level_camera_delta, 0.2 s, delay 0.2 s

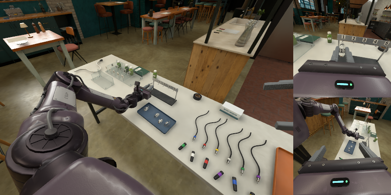R 313 211 202, -85 38 37, 33 -16 93, 110. L 26 518 667, 55 12 82, 83 -1 -56, 19. Camera 606, 0 68 73, 100 0 0

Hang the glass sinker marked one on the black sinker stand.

R500500500500500500500 L502500505500500500496
